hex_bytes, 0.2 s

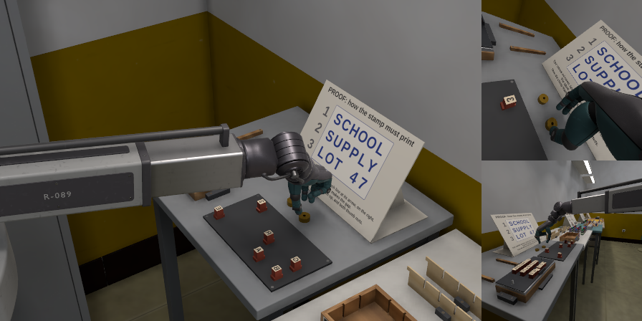R 103 917 1181, -1 100 1, 48 -1 88, 33, tips 15 24 122, 23 71 123, 6 72 123, -9 31 78, -18 32 70. Base. Camera 963, -2 56 83, 100 4 0

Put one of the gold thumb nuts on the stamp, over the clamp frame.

7F97FF83E800800800A6B800800800800800800800800800800800800800800800800800800
